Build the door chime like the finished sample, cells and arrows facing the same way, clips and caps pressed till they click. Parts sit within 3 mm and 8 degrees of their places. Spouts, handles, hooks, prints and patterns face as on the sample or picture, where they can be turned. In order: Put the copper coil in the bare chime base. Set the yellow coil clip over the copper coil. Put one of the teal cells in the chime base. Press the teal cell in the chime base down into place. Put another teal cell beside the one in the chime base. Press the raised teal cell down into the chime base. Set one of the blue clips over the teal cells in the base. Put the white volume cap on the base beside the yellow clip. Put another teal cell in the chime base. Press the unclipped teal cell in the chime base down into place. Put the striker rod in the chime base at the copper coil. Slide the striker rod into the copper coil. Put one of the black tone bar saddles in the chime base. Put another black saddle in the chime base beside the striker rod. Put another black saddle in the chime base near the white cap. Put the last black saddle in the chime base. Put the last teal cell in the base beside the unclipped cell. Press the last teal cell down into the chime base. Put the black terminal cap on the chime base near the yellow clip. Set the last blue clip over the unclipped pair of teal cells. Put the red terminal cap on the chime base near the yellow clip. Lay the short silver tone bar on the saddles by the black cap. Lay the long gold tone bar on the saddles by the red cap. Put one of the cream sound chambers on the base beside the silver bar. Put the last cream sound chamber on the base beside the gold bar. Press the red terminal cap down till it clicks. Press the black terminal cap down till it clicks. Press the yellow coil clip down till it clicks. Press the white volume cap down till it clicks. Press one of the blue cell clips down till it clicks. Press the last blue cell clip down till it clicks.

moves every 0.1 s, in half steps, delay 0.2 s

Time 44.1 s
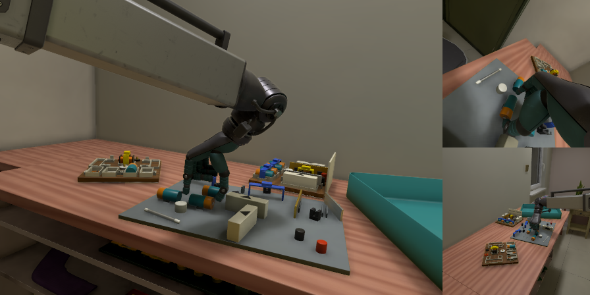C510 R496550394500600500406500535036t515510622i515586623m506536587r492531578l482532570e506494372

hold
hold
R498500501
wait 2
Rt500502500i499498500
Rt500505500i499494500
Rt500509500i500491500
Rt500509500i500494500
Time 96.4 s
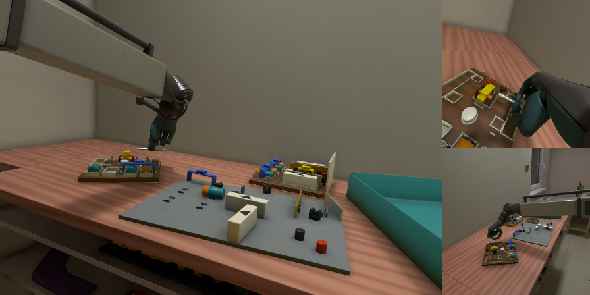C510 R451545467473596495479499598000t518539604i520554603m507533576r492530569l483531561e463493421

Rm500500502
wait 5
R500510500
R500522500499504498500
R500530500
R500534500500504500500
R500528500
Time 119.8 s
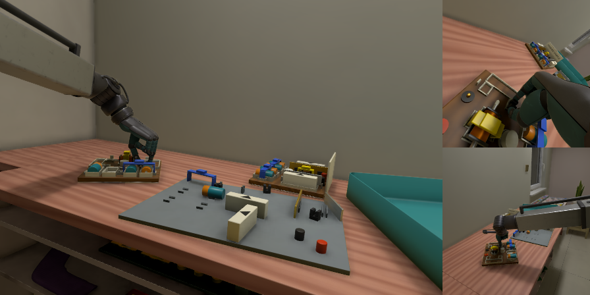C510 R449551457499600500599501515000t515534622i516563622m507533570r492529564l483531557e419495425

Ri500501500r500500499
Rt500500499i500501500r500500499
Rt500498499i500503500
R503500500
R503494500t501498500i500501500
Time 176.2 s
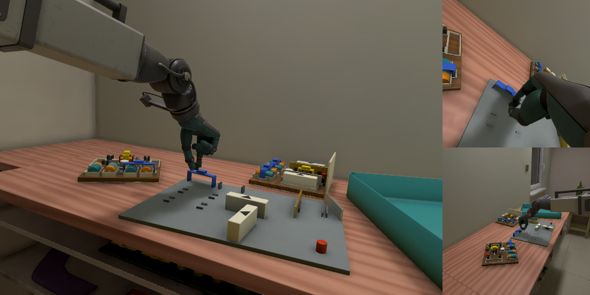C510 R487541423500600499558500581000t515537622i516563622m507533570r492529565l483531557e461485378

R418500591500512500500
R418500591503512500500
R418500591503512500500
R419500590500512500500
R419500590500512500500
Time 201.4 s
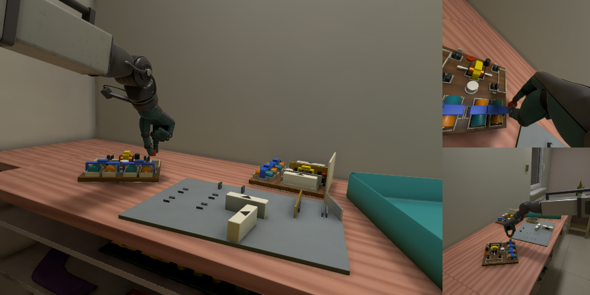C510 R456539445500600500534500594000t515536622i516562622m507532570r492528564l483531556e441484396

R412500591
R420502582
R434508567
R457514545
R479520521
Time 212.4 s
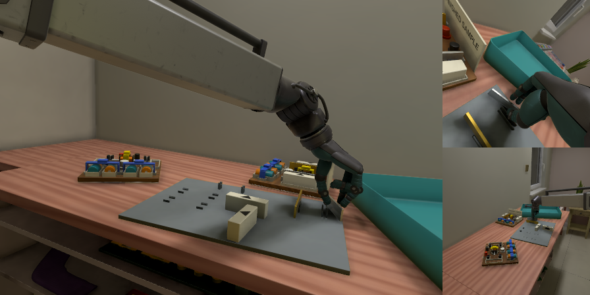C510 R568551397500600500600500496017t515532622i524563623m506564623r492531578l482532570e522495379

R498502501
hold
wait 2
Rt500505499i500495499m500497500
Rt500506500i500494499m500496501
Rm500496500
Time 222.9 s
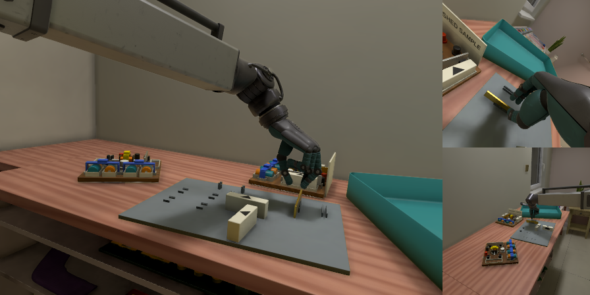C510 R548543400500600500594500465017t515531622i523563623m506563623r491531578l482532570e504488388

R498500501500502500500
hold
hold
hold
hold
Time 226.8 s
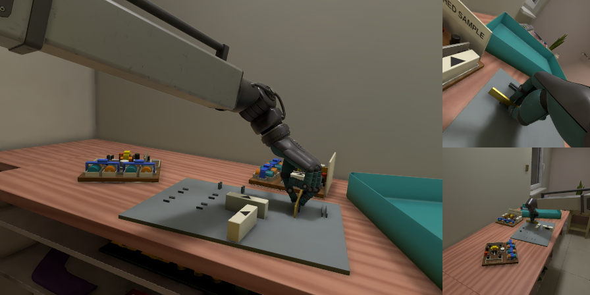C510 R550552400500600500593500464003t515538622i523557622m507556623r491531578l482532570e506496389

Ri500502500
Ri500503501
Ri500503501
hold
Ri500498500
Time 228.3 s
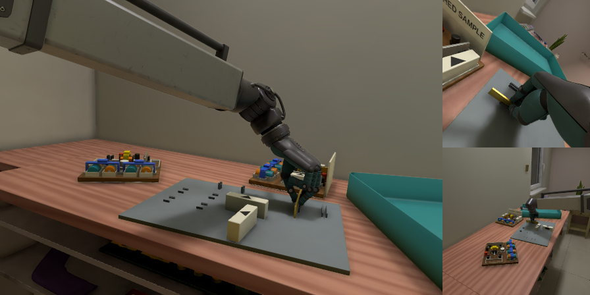C510 R550552400500600500593500464000t515540621i522554621m507554623r491531577l482532568e506496389

R498472501r500499496l501499496
R498450501r500499496l501499496
R497438503t506537475r500499496l501500496
R491438505500498500500
R470452515500496500500r500499496
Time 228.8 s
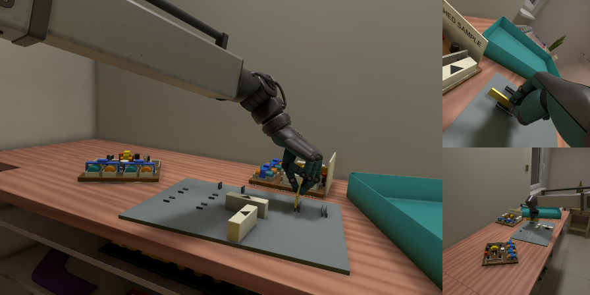C510 R549544400500600500593500464000t516541621i524553621m507554623r492529571l484530561e505491389

R442472528499492498500r500500496l500500498
R414488542499490498500
R395496550500488500500r500500497
R385500556500486500500
R382500556500484500500r500500497
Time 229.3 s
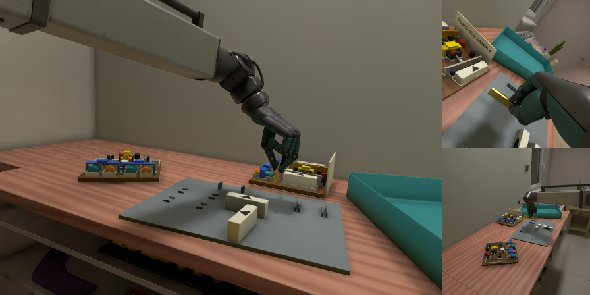C510 R535536407501600500595499470000t515541621i524553621m507554623r492528566l484531557e494482392

R382500556500484500500
R382500556500486500500
R382502559500486500500
R383502558500486500500
R382500556500484500500
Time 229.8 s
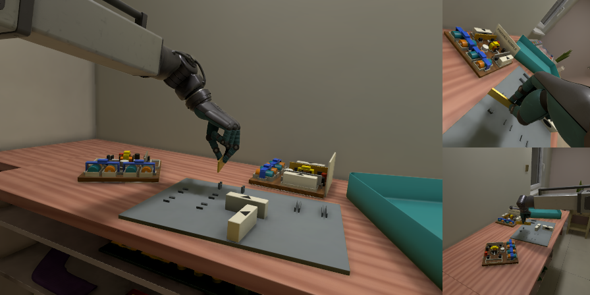C510 R503536422502600500599498483000t515541621i524553621m507554623r492528565l484531556e465482400

R382500556500484500500
R387500555500486500500
R385500556501486502500
R383500558501486502500
R385500556500486500500
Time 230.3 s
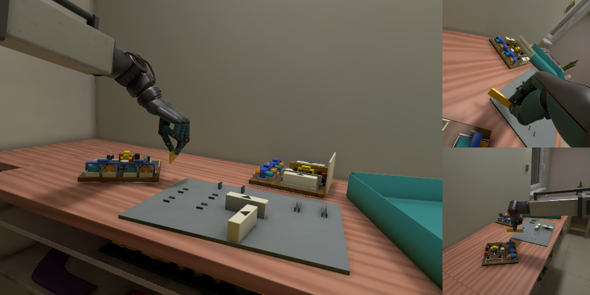C510 R471536437503600500600497497000t515541621i524553621m507554623r492528565l484531556e437482409

R384500555500484500500
R384500555500484500500
R387500555501486502500
R391500554501486502500
R406500547500488500500
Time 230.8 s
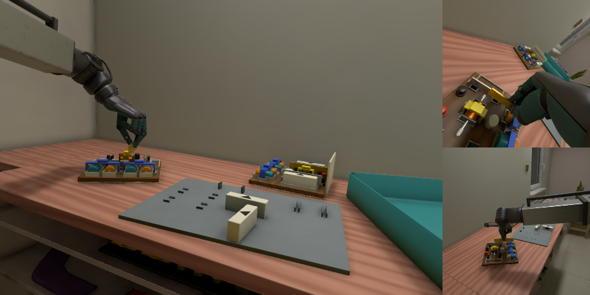C510 R439536451504600500599496511000t515541621i524553621m507554623r492528565l484531556e410483419

R428500536500490500500
R459508522501494502500
R482522510
R497530503
R501528502
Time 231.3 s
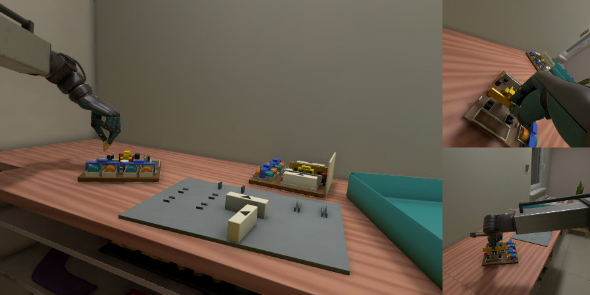C510 R419537461504600501598496519000t515541621i524553621m507554623r492528565l484531556e392484426

R503518500
hold
hold
hold
hold
hold
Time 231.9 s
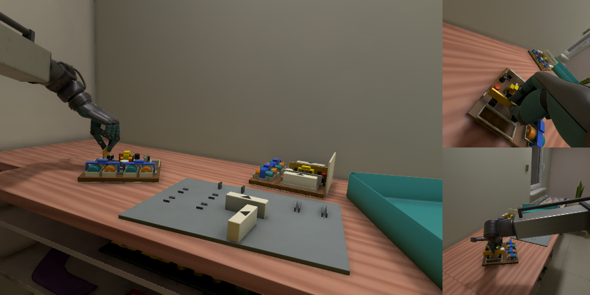C510 R419543461504600501598496519000t515541621i524553621m507554623r492528565l484531556e391489427

R503500500t505536475
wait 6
R503502500498502501500
R503504500500506503500
R501508502500506503500
R501510502500504503500
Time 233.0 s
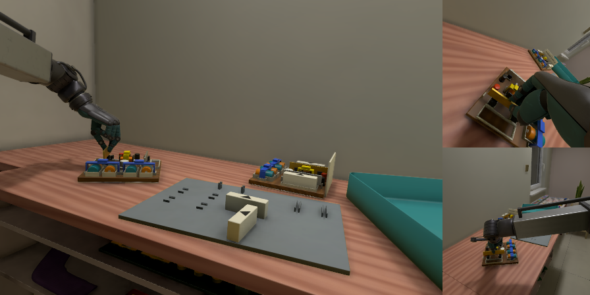C510 R420543461504600501598496519000t515541621i524553621m507554623r492528565l484531556e392489427

R501512502
R503512500
R501510502
R501508502
R500508500
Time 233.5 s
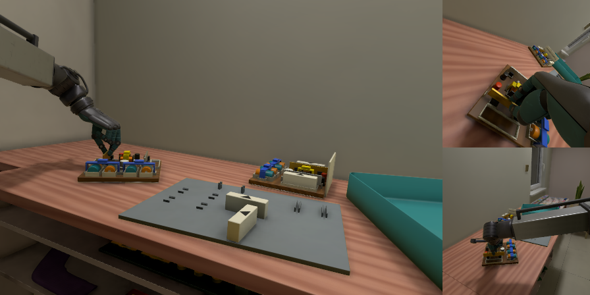C510 R420546461502600501599498516000t515541621i524553621m507554623r492528565l484531556e392491428

R500506500
R500504500
hold
hold
Rt502520490i497489496m498488494r500500499
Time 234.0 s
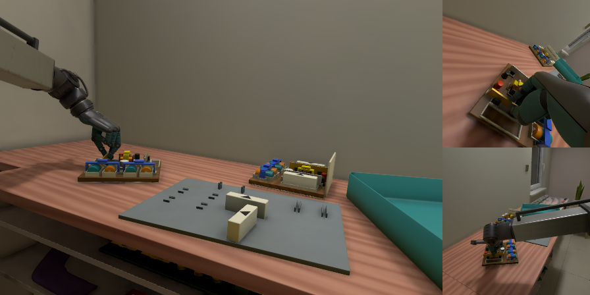C510 R420548461502600501599498516000t515541621i524553621m507554623r492528565l484531556e392493428

R503500500500502500500t500500501i500499500m500501500r500500501l501500500
Rt500499500i500501500m501501500r499500500l500500499
R501500502500500500500r500500499l499500500
Rt500500499i500501500m501501499r500500499l500500501
Ri500501500l500500501
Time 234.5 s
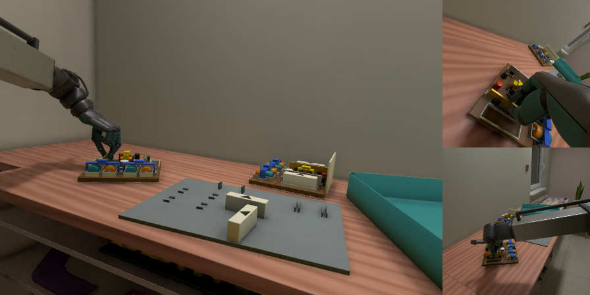C510 R420548461502600501599498515002t515538622i524554621m506555623r492528565l484531556e392493428

Rt500496499i500505501m500504499r500500501
Rt500492500i500510502m500508500r500501506l500500506
R502492499t500489501i500511502m500510501l500499507
R503482497t500489501i500511501m500511501r500500505l499501507
R508466493500498500500t500490501i500511500m500511500r500501503l500501505
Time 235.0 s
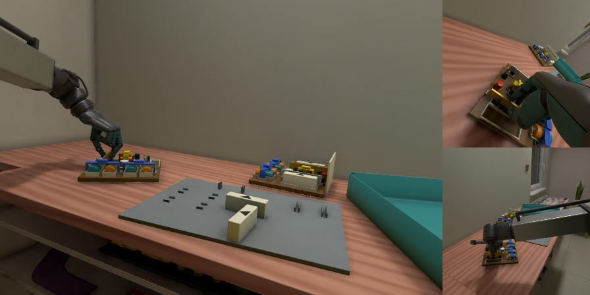C510 R420548461502600501599498515015t515532621i524562623m507562622r492529569l483530559e392493428

R517458486500494500500t500490501i500511500m500511500r500501503
R540466463500488500500t500489500i500510499m500511500r499501503l500501502
R563482441498484501500t500489500i500510499m500511500r499501503l500501502
R581492423498478501500t500488500i500511500m500511500r500501503l500501502
R592498414500474500500t500488500i500511500m500511500r500501502l500501502
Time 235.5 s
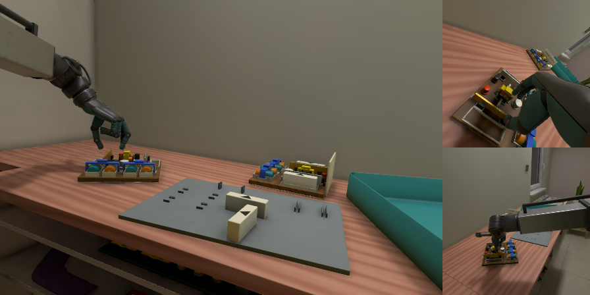C510 R426539455502600501598498521048t515516622i524579623m507580623r492530575l482531566e396486423

R594502409500474500500t500489500i500510499m499511500r500501502l500501504
R594502409498474501500t500489500i500510498m499511500
R594500409498474501500t500489500i500510498m500511500l500500502
R596500410499474498500i500508498m500508500l500500501
R595500411499474498500r500500499
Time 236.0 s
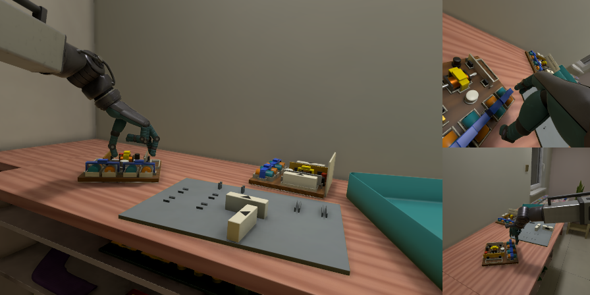C510 R450539432500600501590499544084t515498622i524596621m506597623r491531579l482533570e418484395

R592500411500474500500
R592502411498474501500t500499500
R592502411497474500500
R594502409499472498500
R592500411499472498500
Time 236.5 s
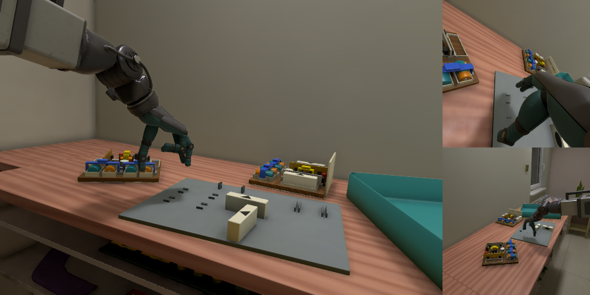C510 R476539407500600501576500565093t515492622i524602620m506603623r491532579l482532570e442483368

R595500411497474500500
R593500412498474501500
R589500413498472501500
R586502416499474498500
R576506429499478498500
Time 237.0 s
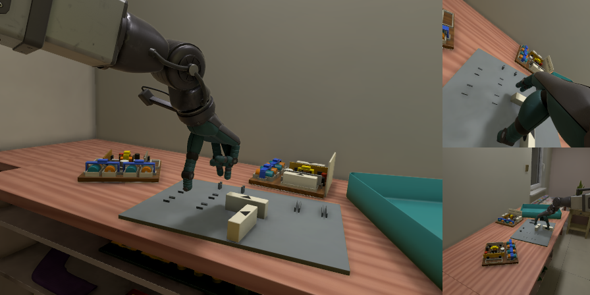C510 R501539383499600501558500582093t515491622i524602620m506603623r491532579l482532570e468483344

R558512445499482498500
R534518469499490498500
R515520487497496500500
R503512500
hold
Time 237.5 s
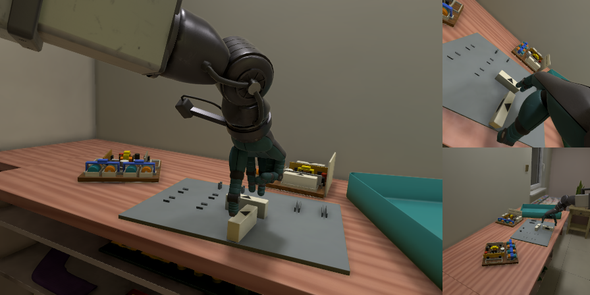C510 R517542367500600501544500590093t515491622i524602620m506603623r491532579l482532570e487485329

R498500501
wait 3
R498500504
hold
R498500504
hold
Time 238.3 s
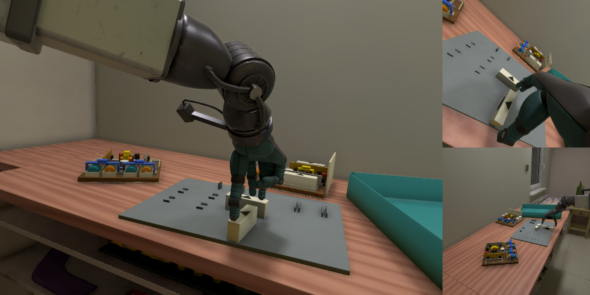C510 R517543367500600500544500590093t515491622i524602620m506603623r491532579l482532570e487486329

hold
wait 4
R498508507
R499516511500502500500
R499522511502504499500
R497524508
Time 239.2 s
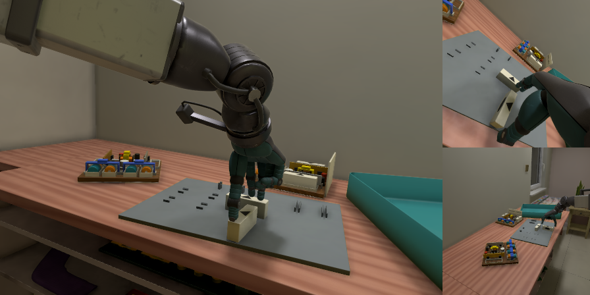C510 R517544368500600500544500590093t515491622i524602620m506603623r491532579l482532570e487487330

R497522505
R500518503
R501514502
R501510502
hold
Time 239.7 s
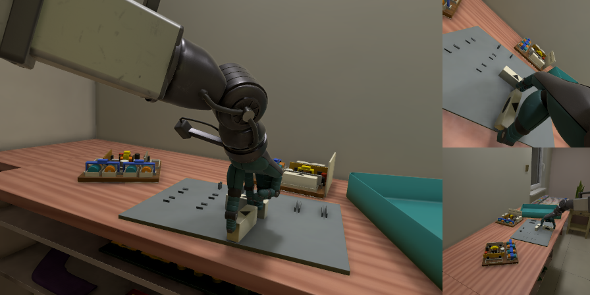C510 R517549369500600500546499589093t515491622i524602620m506603623r491532579l482532570e487492331

R498502501
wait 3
Rt500503500i500497501m500497500
Rt500506500i500494502m500493500
Rt500509500i500491503m500491500
Rt500509500i500495501m500496500
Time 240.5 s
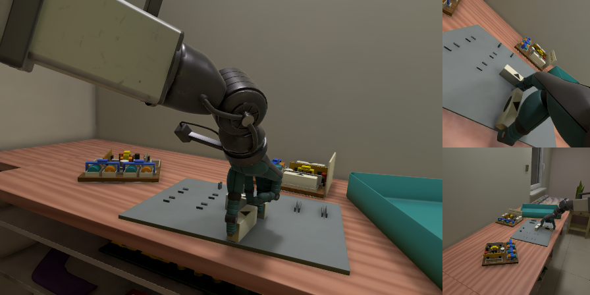C510 R517550369501600500546499589093t515493622i524601620m506602623r491532579l482532570e487493331

Rt500498500i500501500m500496500
Rt500504501i499498501m500498500
Rt501512501i499493501m500495500r500499496l501499498
Rt501521501i499490502m500492500l501499496
R500496503t501521501m500491500r500499496
R500490503t501523500i500488502m500488500r500499496l501499496
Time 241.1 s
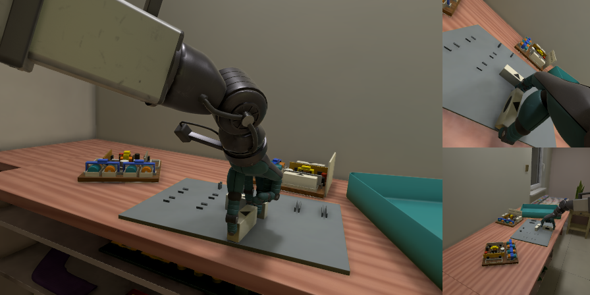C510 R517550369501600500546499589085t515496622i524597621m506595623r491531578l482532569e487493331

R498474504r500499496l501500496
R495454507i499488502r500499496l501500496
R487444522500496500500r500499496l501500496
R471450546498492501500i499489502r500499496l501500496
R455464573498486501500m500490500r500499496l500500496
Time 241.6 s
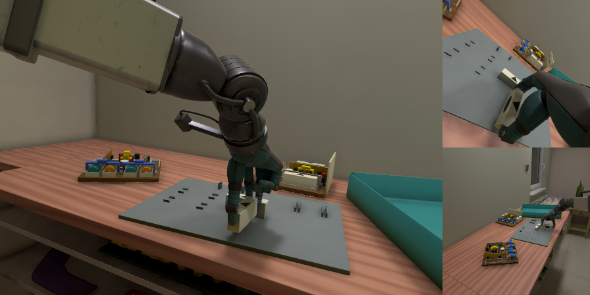C510 R516545370501600500546499589083t515497622i524596621m506594623r492530572l483531562e486488331

R442484595500482500500r500499496
R434496607500480500500r500500496
R432500611501480502500
R432500611501478502500
R430502612501478502500t501523500r500500497
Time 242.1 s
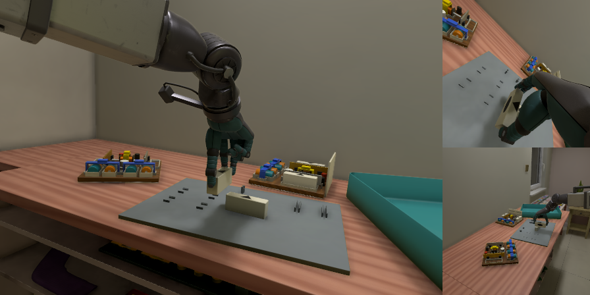C510 R504537390500600499533501594083t515497622i524596622m506594623r492528566l483531557e479481347

R430502612503478500500
R431500610503478500500
R431500610500478500500
R432502611500480500500
R433502613501480502500
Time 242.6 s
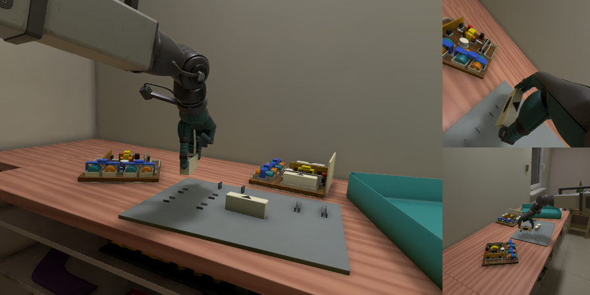C510 R485537419500600500514500599083t515497622i524595622m506594623r492528564l483531557e469482372

R430500612501478502500
R432500611501478502500
R433500610501480502500
R438502600503482500500
R448504584503484500500
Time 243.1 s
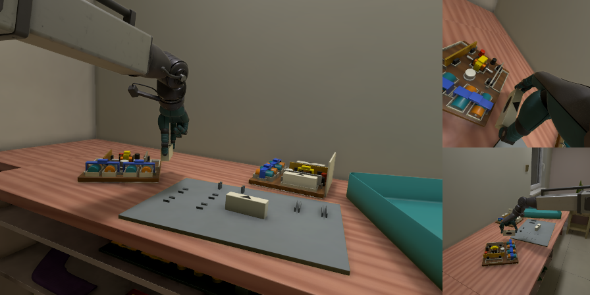C510 R466537449500600499494501600083t515497622i524595622m506593623r492528564l483531557e460482400

R464506560501488502500
R482510531
R493510511
hold
R502502499
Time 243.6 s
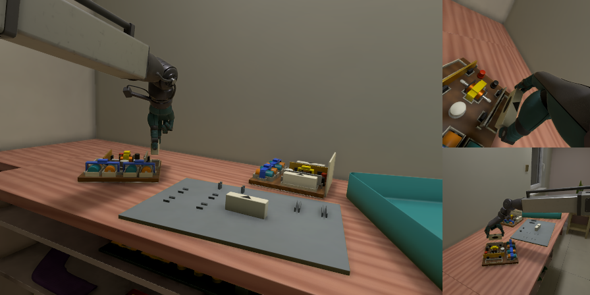C510 R454538468500600499482501598083t515497622i524595622m506593623r492528564l483531557e454484419

hold
hold
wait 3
R502500499
hold
hold
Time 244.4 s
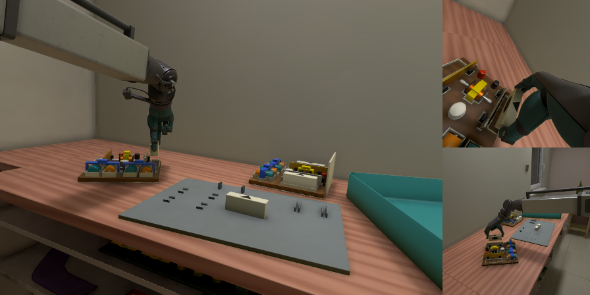C510 R454539468500600500482500598083t515497622i524595622m506593623r492528564l483531557e453484418

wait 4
R501506502
R501514502500500503500
R503520503500502506500
R503522503500502506500
R503524503
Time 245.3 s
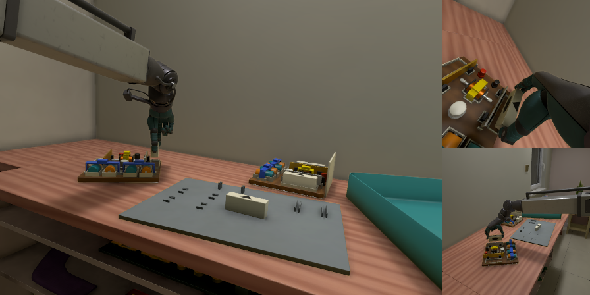C510 R454540468499600500482500598083t515497622i524595622m506593623r492528564l483531557e454486418

R500526503
R498522501i500490502
R500516500
R500512500
R500510500
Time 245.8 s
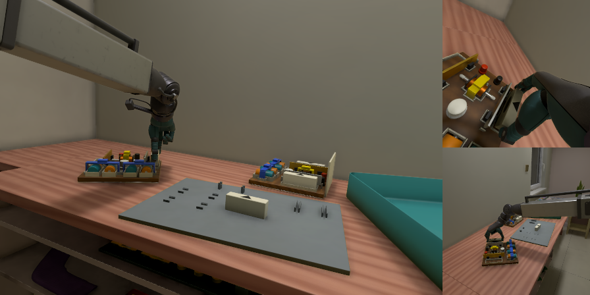C510 R454547468497600500483500599083t515497622i524595622m506593623r492528564l483531557e455491419

hold
hold
Rt502518501i499493502m499493500
R500502500498502501500t500506501i500498501m500498500r500500499
Rt500499500i500501500m500501500r500500499
R502500499500500500500r499500500
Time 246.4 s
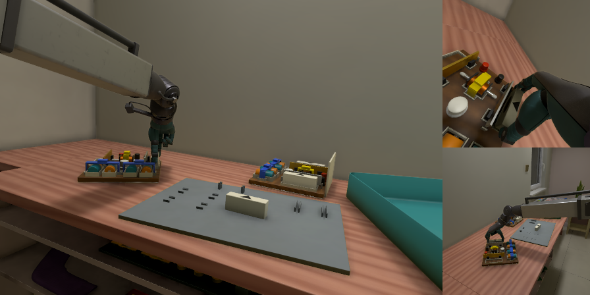C510 R454548468497600500483499599083t515496622i525595622m506594623r492528564l483531557e455493419

Rt500499500m500501500r499500500
Ri500501500m500501500r500500499
Rt500497500i500502499m500503500r500500499
Rt500496500i500506498m500507500r500500503l500500504
R500494500i499505498m500507500r500501506l500500505
R502484499i499503499l500501509
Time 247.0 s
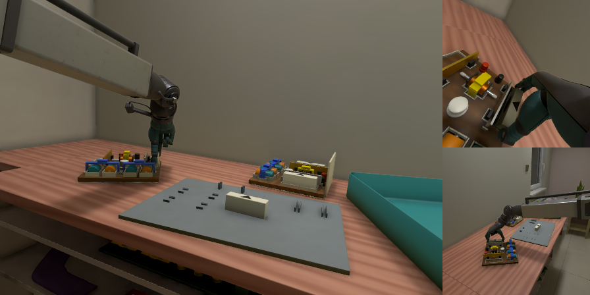C510 R454548468496600500483499599088t514494622i525598621m506596623r492528565l483531557e455493419

R506470495500496500500t500501500i499500500r499503506l500500505
R515462484500494500500r499502505l500500503
R534472460500486500500l500500505
R554486438500478500500r500501503
R568496423499472498500r500500502
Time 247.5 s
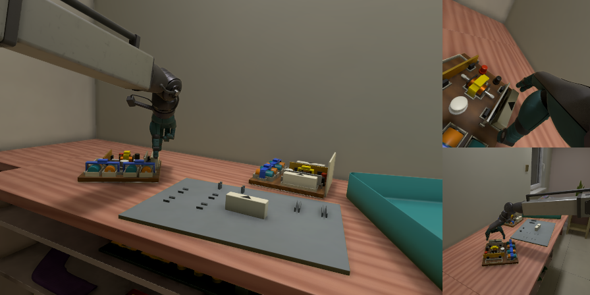C510 R456543466496600500481499598093t515491622i524603619m506603623r491531574l482531565e457488417

R578500412499468498500r500500502l500501502
R583500406500466500500l500501502
R584500404500466500500
R583500406499466498500
R581500407497466500500l500501501
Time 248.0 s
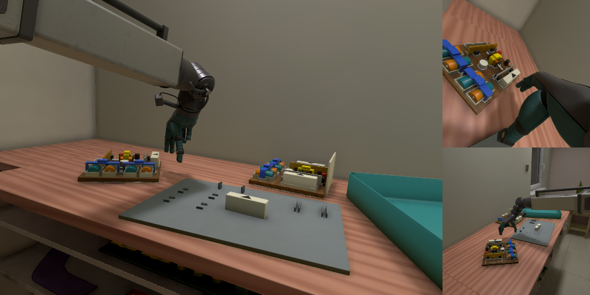C510 R472541448498600500459499591093t515492622i524602620m506603623r491531578l482531569e478486401

R581500407497466500500
R584500404499466498500
R584500404499466498500
R583500406499466498500
R583500406499466498500
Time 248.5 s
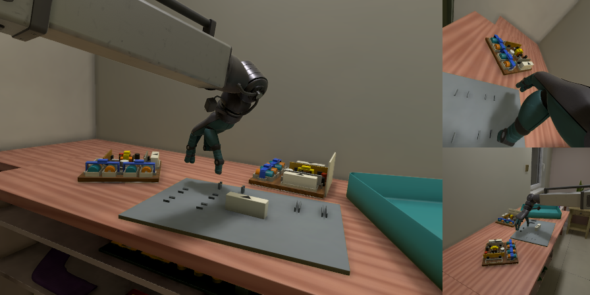C510 R497541419499600500430499572093t515492622i524602620m506603623r491532579l482532570e502486384

R581500410497466500500
R567502424497472500500
R551506443500480500500
R531510466499488498500
R512512487497494500500
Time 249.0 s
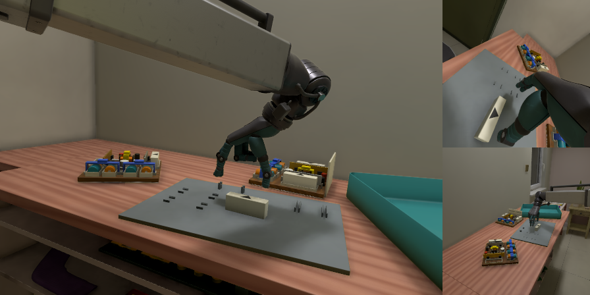C510 R516541397500600501413500550093t515492622i524602620m506603623r491532579l482532570e524486370

R503508497
hold
hold
hold
hold
hold
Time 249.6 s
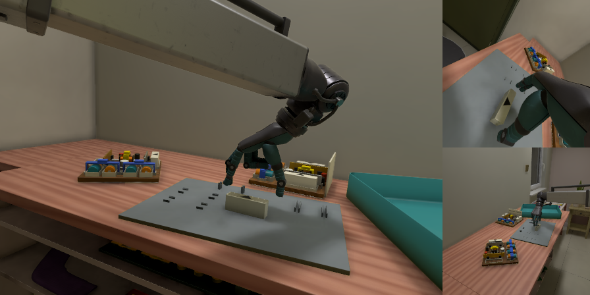C510 R522543390500600500410500543093t515492622i524602620m506603623r491532579l482532570e529488368

R497500503
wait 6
R496504501
R493508501
R492512499500502500500
R489514499
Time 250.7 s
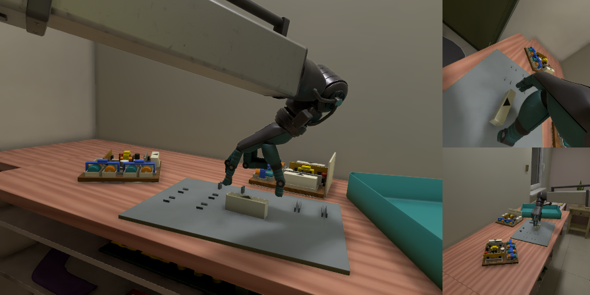C510 R522543390500600500410500543093t515492622i524602620m506603623r491532579l482532570e528488368

R492516499500502500500
R496518501
R498518501
R498516501
R498512501
